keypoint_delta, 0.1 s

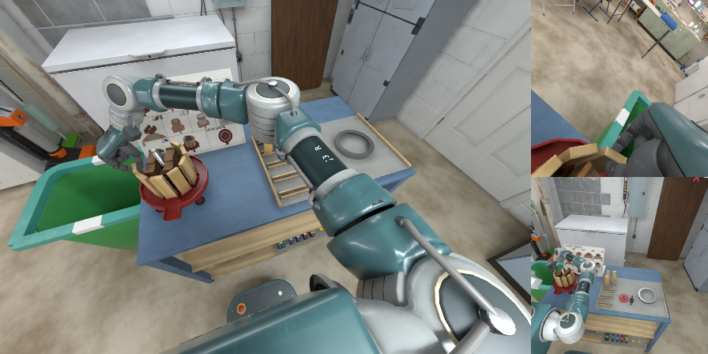R -387 410 318, -2 100 2, -89 -1 -45, 4, tips 14 32 124, 16 57 126, 7 45 63, -10 42 56, -22 42 51. Base. Head -18 55. Camera 591, 0 82 57, 100 0 0

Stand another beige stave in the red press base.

R501478500503501502495501498t500500500i500501500m500500500r500499501l500500500 B500500500 E500500
